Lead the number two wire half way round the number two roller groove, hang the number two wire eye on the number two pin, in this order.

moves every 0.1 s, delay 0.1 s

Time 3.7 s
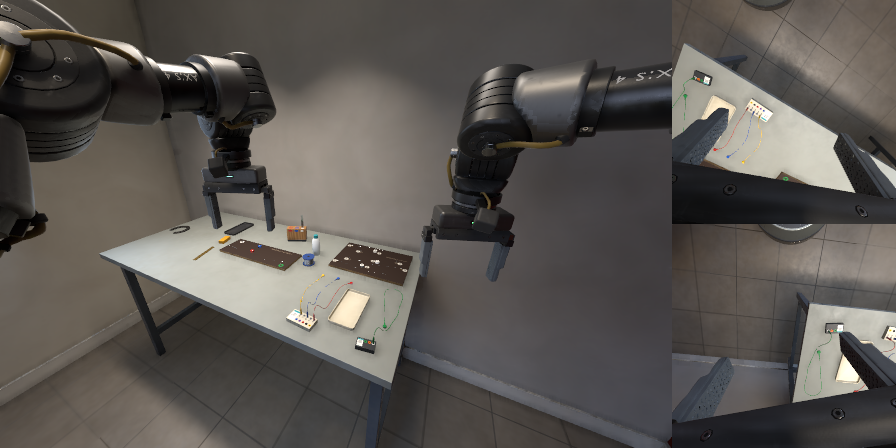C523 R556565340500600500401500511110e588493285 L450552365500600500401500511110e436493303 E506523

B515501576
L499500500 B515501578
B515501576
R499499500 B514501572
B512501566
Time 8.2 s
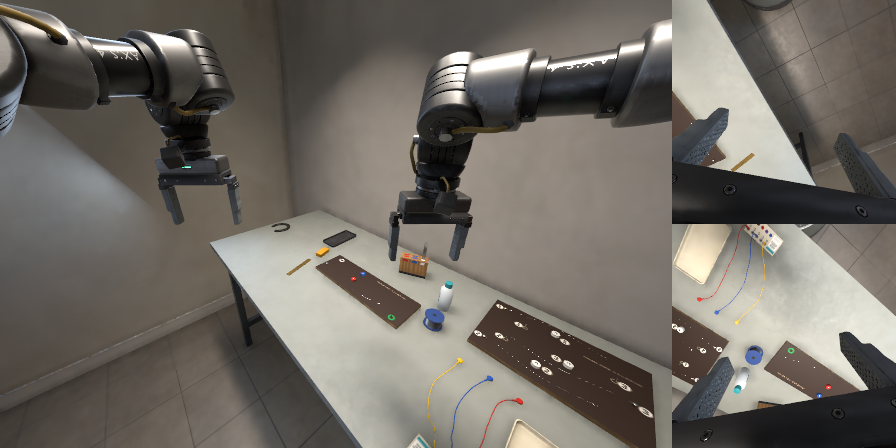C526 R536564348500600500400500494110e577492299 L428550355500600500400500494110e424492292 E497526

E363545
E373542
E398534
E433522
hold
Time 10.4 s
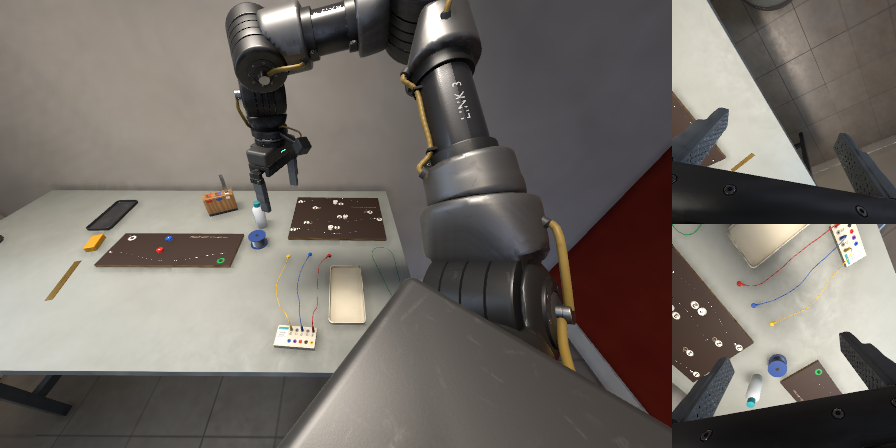C541 R469581367500600500464499407110e530498356 L358545266500600500435500424110e401486220 E451541

R538532532501488499460e529530520
R537533532501488499460e528529517
R537535532500488500460e528531516
R536536532500487500460e527532514
R536537531501487500465e525532512
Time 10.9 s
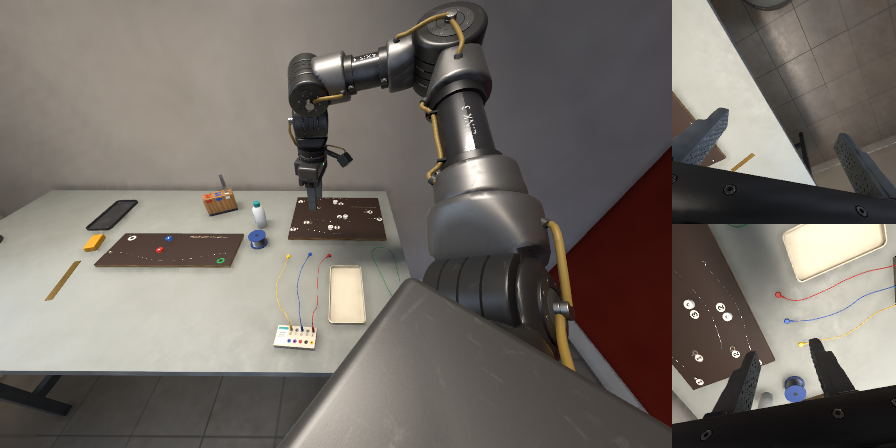C541 R488597383500600500485500401044e545512365 L358545266500600500435500424110e401486220 E451541

R535538530501488500500e523534511
R533539529501488500500e522533509
R532541528500488500500e519535508
R530543526501487500500e516537507
R528545525501488500500e513540507
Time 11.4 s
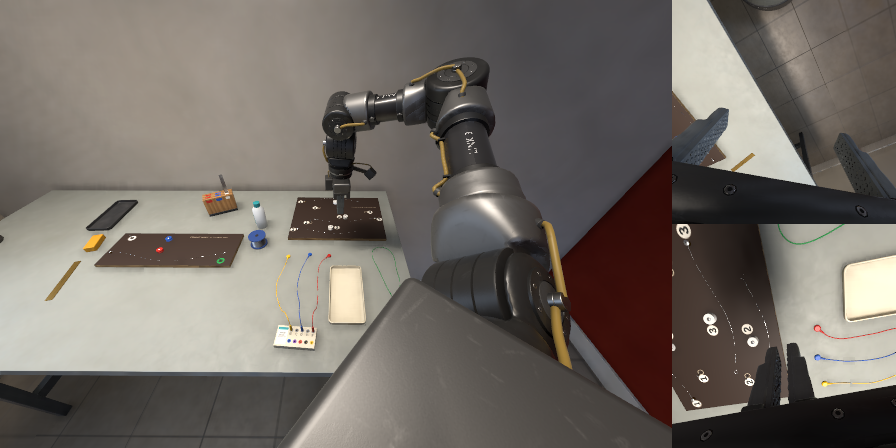C541 R505617398500600499506499400009e556529370 L358545266500600500435500424110e401486220 E451541

R524542521501489500500e510534505
R518536516501491500500e507526503
R512528510501493500500e504520502
R507519506500495500500e500515502
R503510503
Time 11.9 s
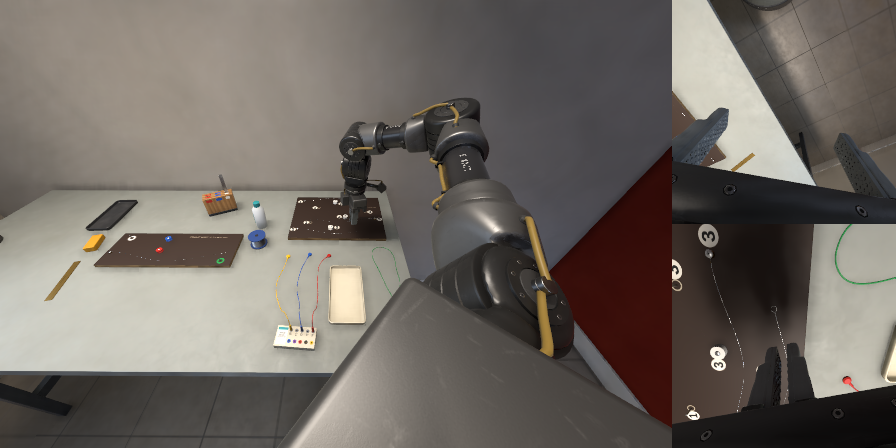C541 R516636407500600500524500403009e560544373 L358544266500600500435500424110e401486220 E451541

hold
R500500500501500500500
hold
hold
R500500500500500500491
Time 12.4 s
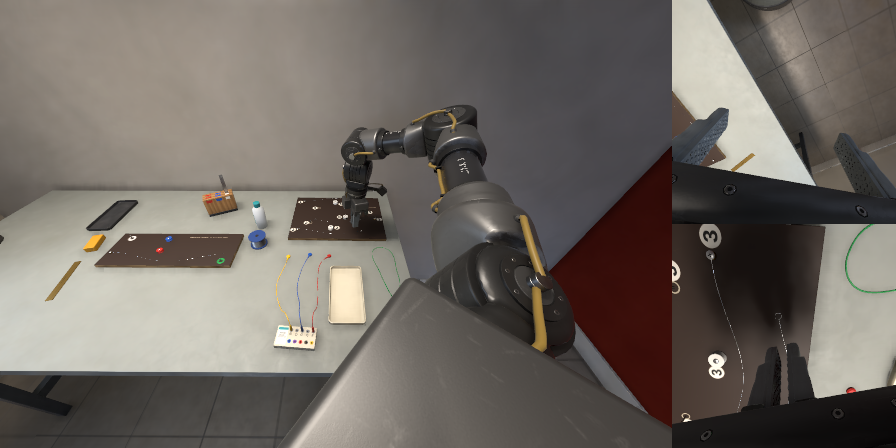C541 R516639408500600500526500403009e561546373 L358545266500600500435500424110e400486219 E451541

hold
hold
hold
R500499499
hold
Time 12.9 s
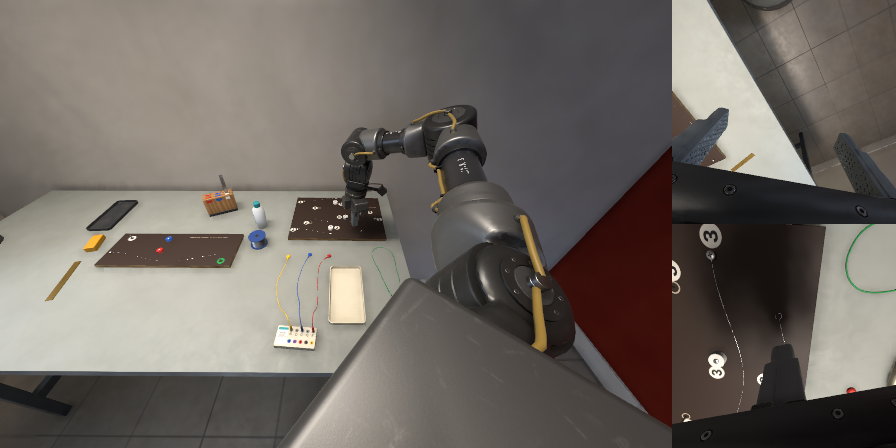C541 R517639408500600500526500403000e560547373 L358545266500600500435500424110e401486219 E451541

R500499500500500500509
R500500500
hold
hold
hold
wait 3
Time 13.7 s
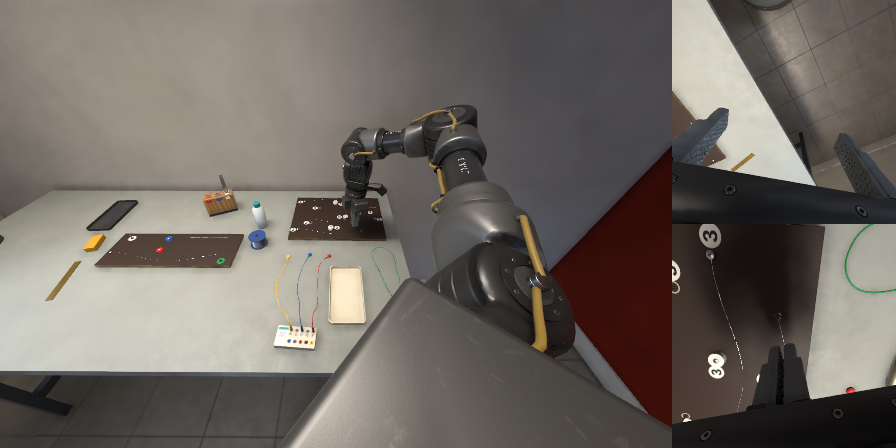C541 R516639408500600500526500403008e561546373 L358545266500600500435500424110e401486219 E451541

R500501500
R500504500500501500500
R499509500
R499512500500502500500
R499514500
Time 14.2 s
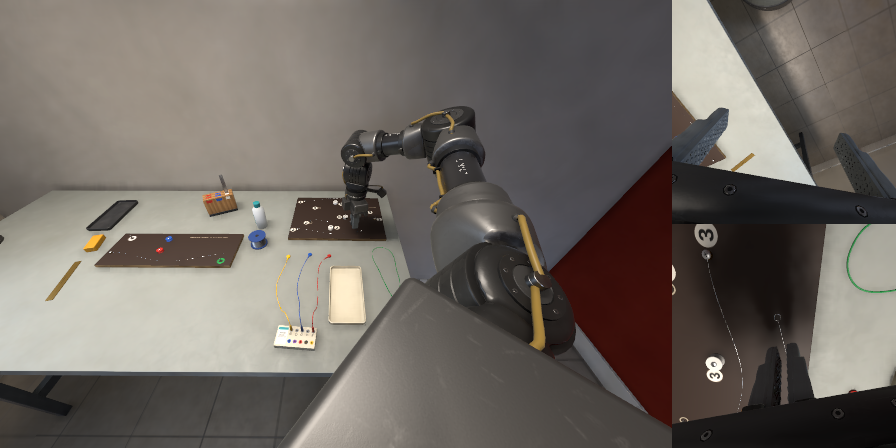C541 R516642408500600500525500403008e560547373 L358545266500600500435500424110e401486219 E451541

R500514500e499511501
R500512500
R500510500
R500507500
R500505500
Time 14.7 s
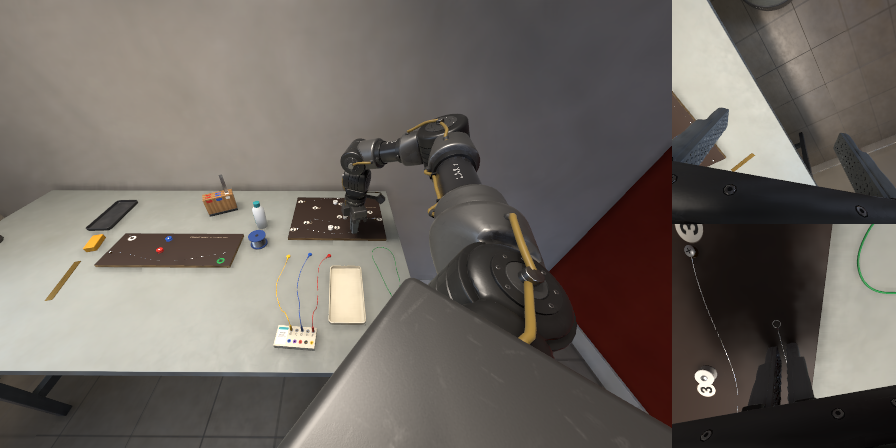C541 R516647408500600500524500403008e559551374 L358545266500600500435500424110e401486219 E451541

R500503500
hold
hold
R500501500500500500497
hold
hold
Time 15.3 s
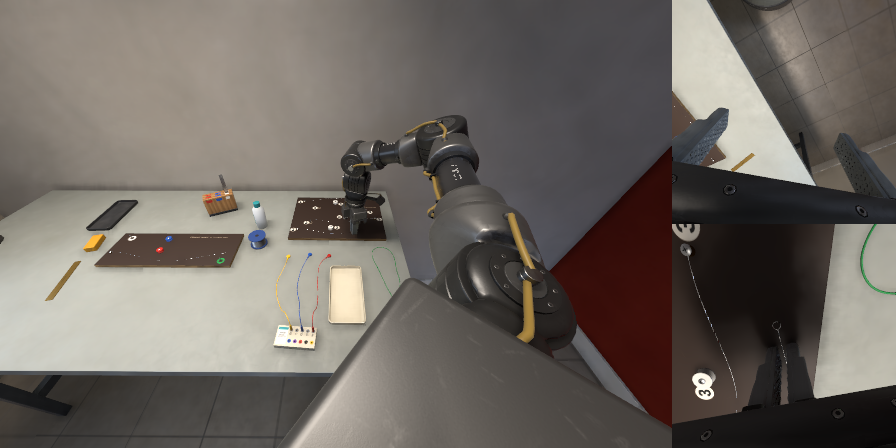C541 R516648408500600500524500403003e559552374 L358545266500600500435500424110e401486220 E451541

hold
R500500500
R500498500501500499500
R500496500501500498500
R500495499501500496500
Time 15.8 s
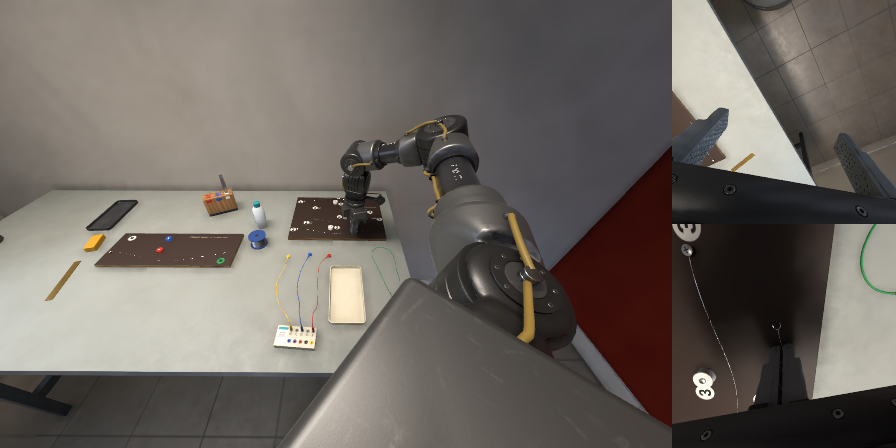C541 R516648408501600501524500403001e559552374 L358545266500600500435500424110e401486219 E451541

R500496499
hold
R500499500500500499500
hold
hold
